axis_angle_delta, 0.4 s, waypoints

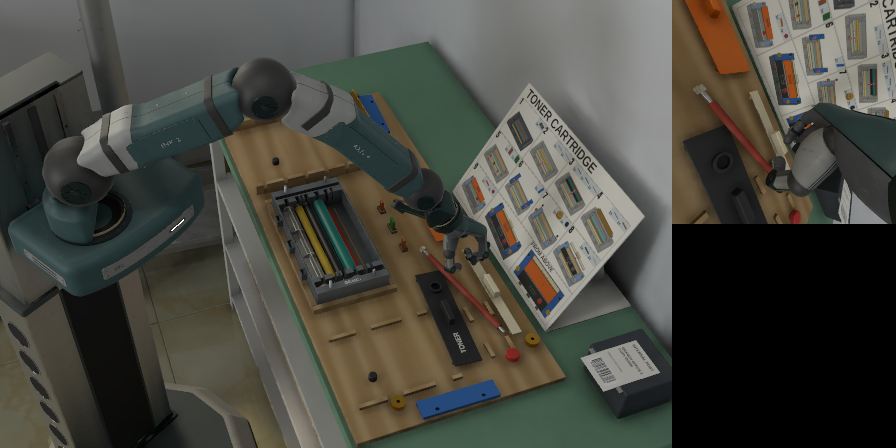R 537 480 82, 27 -22 -94, 29 95 -14, 13, tips 17 27 106, 17 67 108, 7 43 74. Base. Camera 1101 -584 1386, -45 54 -71, 77 64 0

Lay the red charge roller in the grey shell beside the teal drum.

position: 0.0 0.0 -2.4; rotation: -0.16 -0.16 0.97 0.4; gripper: 1.2; thumb: 0.0 0.0 0.0; middle: 0.0 0.0 0.0
